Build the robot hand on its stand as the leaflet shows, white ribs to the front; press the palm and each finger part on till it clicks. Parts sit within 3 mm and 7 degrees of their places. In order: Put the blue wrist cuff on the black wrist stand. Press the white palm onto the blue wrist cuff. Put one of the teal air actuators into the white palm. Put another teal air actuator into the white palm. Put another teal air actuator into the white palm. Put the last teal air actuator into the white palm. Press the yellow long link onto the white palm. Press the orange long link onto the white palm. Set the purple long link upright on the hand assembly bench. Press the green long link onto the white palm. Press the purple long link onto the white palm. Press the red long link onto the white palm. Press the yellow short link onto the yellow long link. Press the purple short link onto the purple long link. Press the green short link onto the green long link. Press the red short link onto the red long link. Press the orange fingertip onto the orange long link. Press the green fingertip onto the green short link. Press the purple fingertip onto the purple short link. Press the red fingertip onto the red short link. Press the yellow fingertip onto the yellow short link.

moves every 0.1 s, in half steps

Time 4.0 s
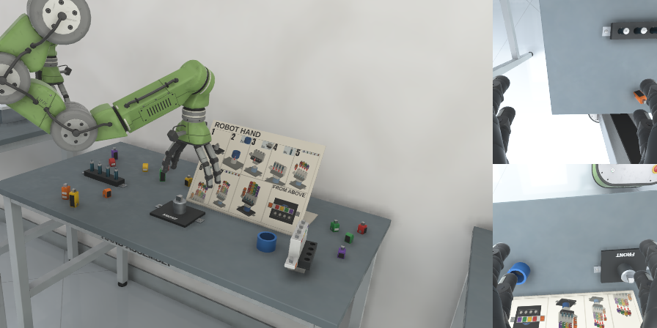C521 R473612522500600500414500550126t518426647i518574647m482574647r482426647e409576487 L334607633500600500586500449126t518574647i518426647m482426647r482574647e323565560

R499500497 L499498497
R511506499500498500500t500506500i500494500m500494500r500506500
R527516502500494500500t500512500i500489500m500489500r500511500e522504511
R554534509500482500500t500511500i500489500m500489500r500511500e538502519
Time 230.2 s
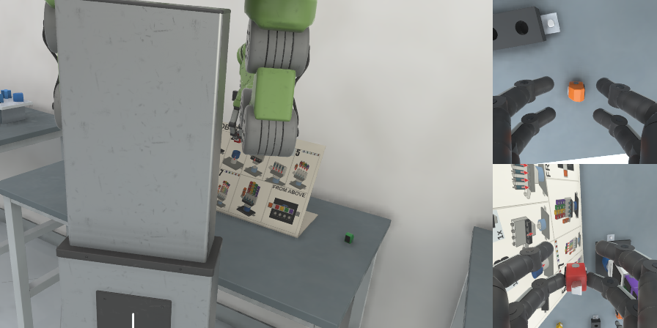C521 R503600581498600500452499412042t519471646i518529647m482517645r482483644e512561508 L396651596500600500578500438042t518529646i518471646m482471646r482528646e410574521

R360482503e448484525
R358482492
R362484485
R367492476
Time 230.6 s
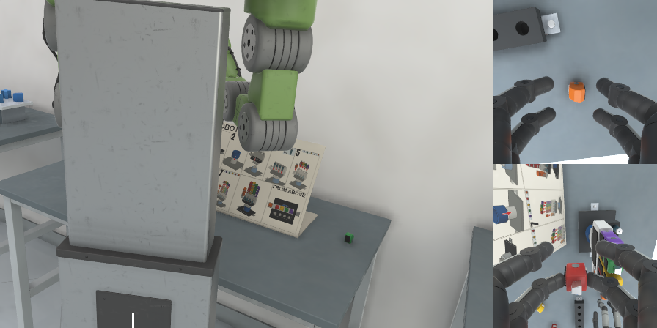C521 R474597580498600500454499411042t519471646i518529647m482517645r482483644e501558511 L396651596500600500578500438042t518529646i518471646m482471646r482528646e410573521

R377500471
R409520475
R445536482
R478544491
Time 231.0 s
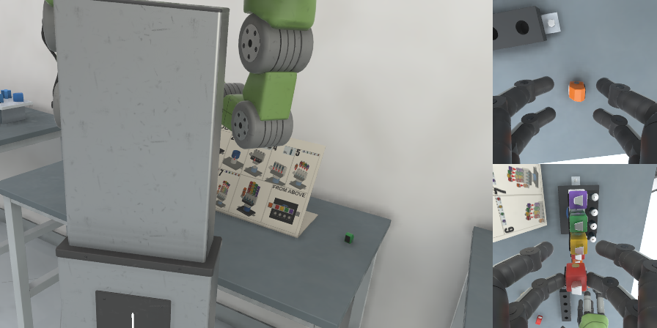C521 R455601576498600500454499411042t519471646i518529647m482517645r482483644e493561512 L396651596500600500578500438042t518529646i518471646m482471646r482528646e410573521

R496540494
R503526497
hold
hold
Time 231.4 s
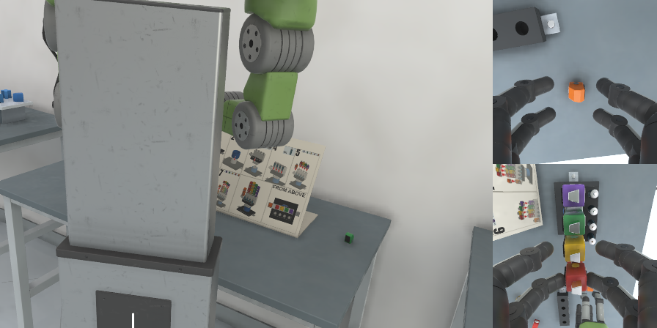C521 R454607576497600500454499411042t519471646i518529647m482517645r482483644e493565511 L396651596500600500578500438042t518529646i518471646m482471646r482528646e410573521

hold
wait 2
R505500497
hold
hold
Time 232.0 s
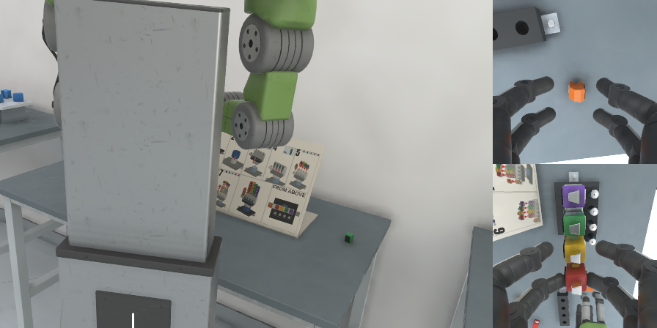C521 R454607576497600500454499411042t519471646i518529647m482517645r482483644e493566511 L396651596500600500578500438042t518529646i518471646m482471646r482528646e410573521

hold
R503504497498500499500 L502512494
R505508497496500501500 L502526492
R504512499 L502542492
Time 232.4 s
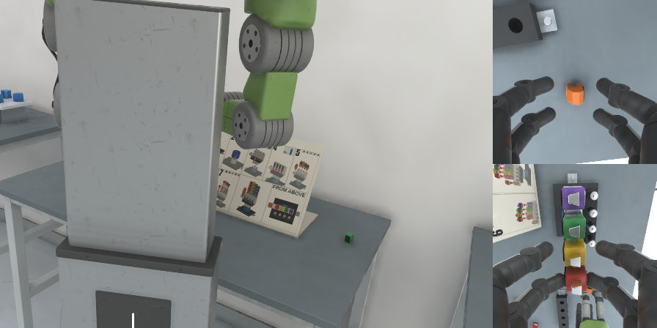C521 R454608576497600498454497411042t519471646i518529647m482517645r482483644e493566512 L396655595500600500578500438042t518529646i518471646m482471646r482528646e410574521

R503510499 L503546497
R501510498 L503544497
R501510496 L503536497
R503512497 L501524498
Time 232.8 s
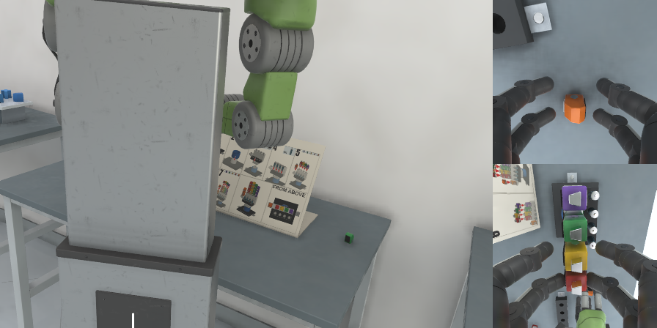C521 R454611576497600498454497411042t519471646i518529647m482517645r482483644e493567512 L396664595500600500578499438042t518529646i518471646m482471646r482528646e410577523

R503512497 L501516496
R503514497 L501508498
R501516496
R503522497
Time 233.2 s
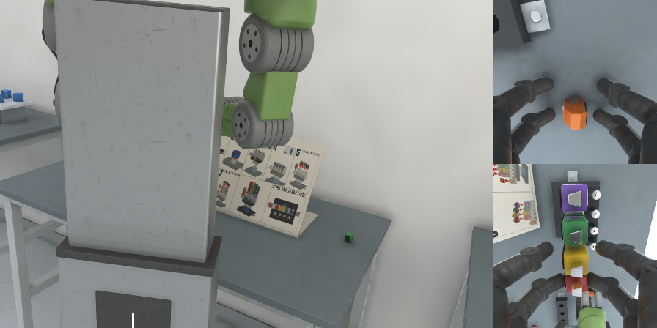C521 R454612576496600499454497411042t519471646i518529647m482517644r482483643e493568511 L396665595500600500578500438042t518529646i518471646m482471646r482528646e410578523

R503524497
R503524497
R503520497
R503510497
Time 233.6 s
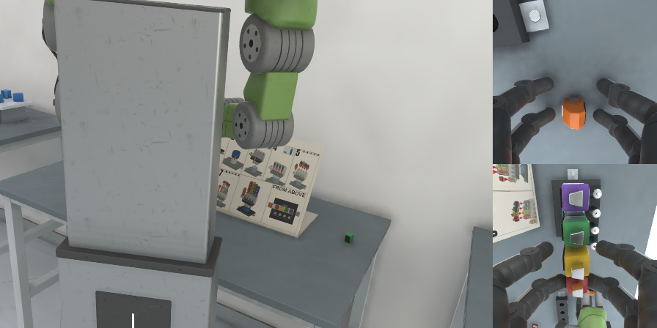C521 R454613576496600499454497411042t519471646i518529647m482517643r482484643e493569512 L397665595500600500578500438042t518529646i518471646m482471646r482528646e410578523

R504500495
R504492495
R502486494
R502486494
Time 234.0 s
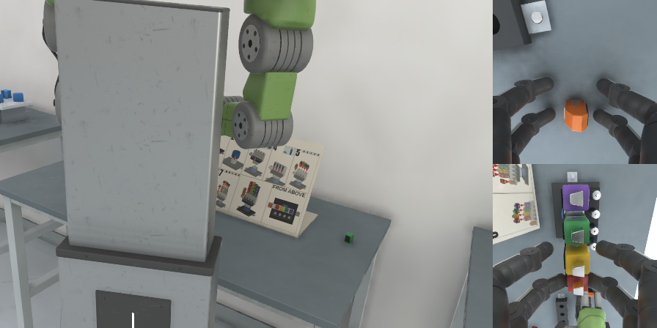C521 R454612576497600497454496411042t519471646i518529647m482516645r482484644e493568512 L396666595500600500578500438042t518529646i518471646m482471646r482528646e410578523

hold
hold
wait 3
L503496497
L506494496
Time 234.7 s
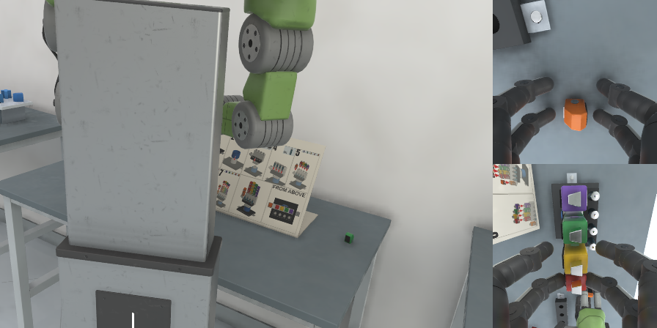C521 R454612576498600497454497411042t519471646i518529647m482516645r482483644e493568512 L396665595500600500578500438042t518529646i518471646m482471646r482528646e410578523

hold
hold
hold
R503494499m500486494r500516494 L502500501
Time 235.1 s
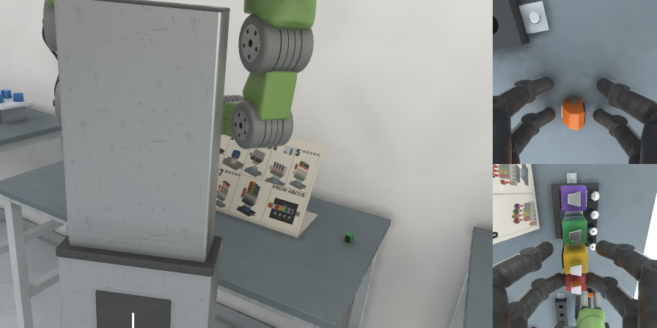C521 R454611576498600497454497411042t519471646i518529647m482517645r482482645e493568512 L397665595500600500578500438042t518529646i518471646m482471646r482528646e410578522

Rm500495498r500506498 L503502503
R503496499t500499500i500501500m500501500r500499500
R503498497t500498500i500502500r500499500
R503498497m500501500r500498500
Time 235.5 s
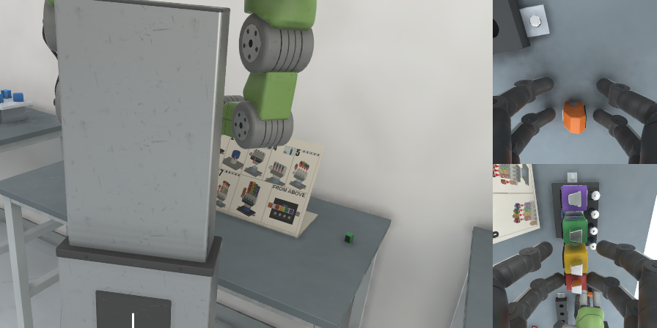C521 R454611576497600498454497411044t519470646i518530647m482519645r482480645e493568512 L397666596500600500578500438042t518529646i518471646m482471646r482528646e410577524

R503496497t500499500i500501500
R503480499t500502500i500499500
R505462497t500502500
R518448497502506501500
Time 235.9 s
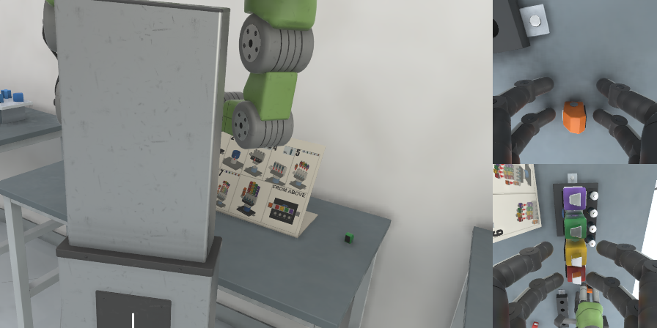C521 R455606576497600498454497411042t519471646i518530647m482519645r482480645e493566512 L397666596500600500578500438042t518529646i518471646m482471646r482528646e410578524

R537450491500514500500m500505500r500495500
R572462486500530500500m500509501r500493501
R605480480499548497500r500493501
R630498475499570497500m500506501e562496453 Le499502504
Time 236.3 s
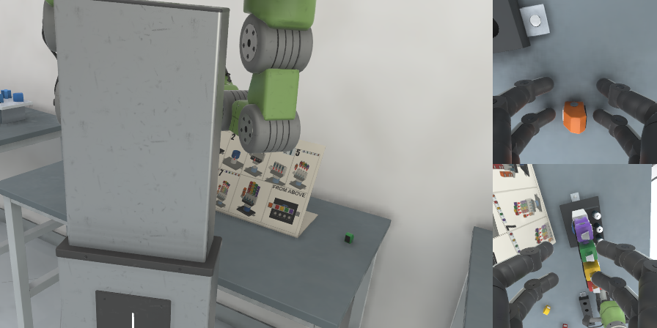C521 R471600573497600500433498426042t519471646i518529647m482527646r482473646e500563507 L397666596500600500578500438042t518529646i518471646m482471646r482528646e410578524

R641506474499586497500r500497501
R645512474499594497500
R645516474499596497500
R643516473499596497500
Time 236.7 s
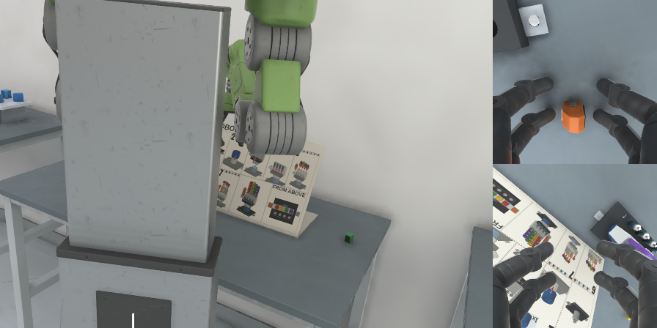C521 R500602568497600502402497482042t519471646i518529647m482528647r482471647e511566497 L397666596500600500578500438042t518529646i518471646m482471646r482528646e410578524

R645516474497596497500
R645516474497596497500
R645516474499598497500
R643516473499598497500
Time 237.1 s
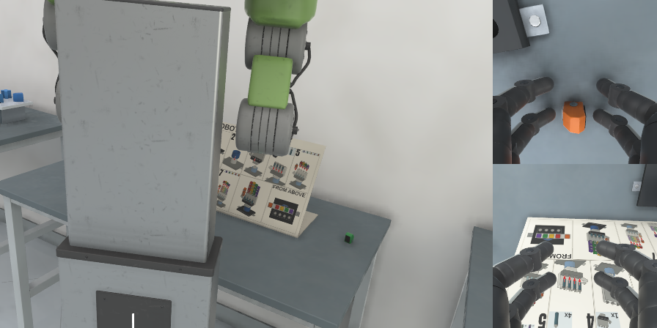C521 R529605563499600502412498548042t519471646i518529647m482528647r482471647e519571491 L397666596500600500578500438042t518529646i518471646m482471646r482528646e410578524

R643516473499596497500e532504498 Le499502502
R645516474496596499500e534500507
R645518474498596499500e539498510
R643524473499596497500e542500514
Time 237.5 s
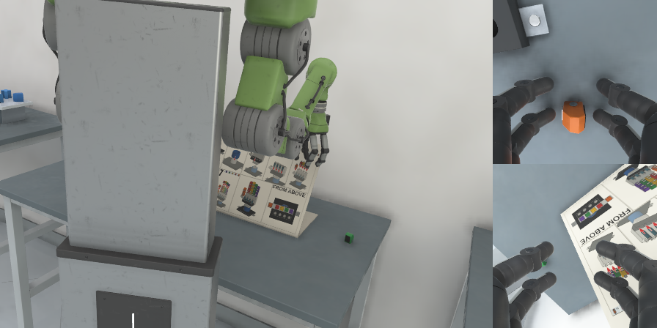C521 R558608558499600501462499592042t519471646i518529647m482528647r482471647e526572492 L397666596500600500578500438042t518529646i518471646m482471646r482528646e410578523

R639534474499596497500e546504515
R630556475499598497500e549526518 Le501492504
R619578478499596497500
R592600482501590498500
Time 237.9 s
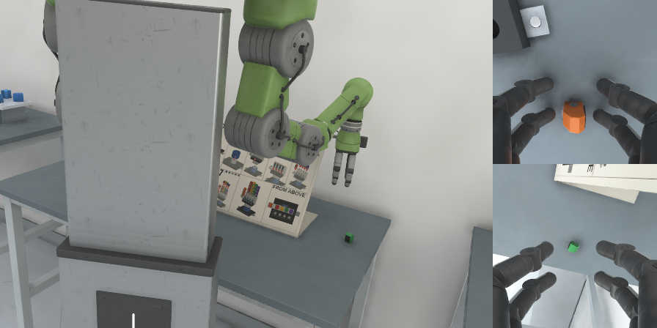C521 R583621554499600499528501596042t519471646i518529647m482528647r482471647e536576496 L397665596500600500578500438042t518529646i518471646m482471646r482528646e410577524

R568614486501582498500
R539616490501564496500
R519606494501544496500
R506582496
